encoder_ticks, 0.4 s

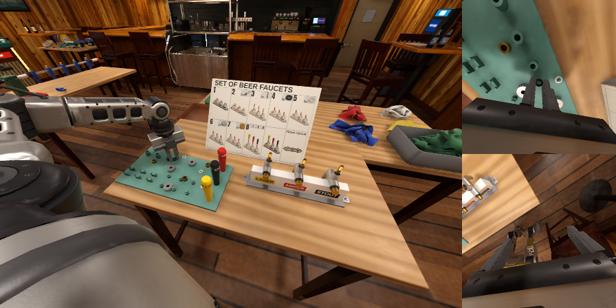R joints 119 61 -89 107 112 -110 50, 377 -281 311, 0 0 -100, 0 -100 0, 110. L joints 69 89 -85 100 87 -74 79, 348 488 38, 0 0 -100, 93 -37 0, 14. Torso joints 461. Base. Head 34 42. Camera 109 47 461, 61 42 -67, 57 -82 0
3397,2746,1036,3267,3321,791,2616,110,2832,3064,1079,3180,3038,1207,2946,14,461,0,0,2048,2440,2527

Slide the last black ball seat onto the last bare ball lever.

3397,2746,1036,3267,3320,792,2616,110,2887,3017,1153,3258,3042,1073,3065,0,461,0,0,2048,2439,2526
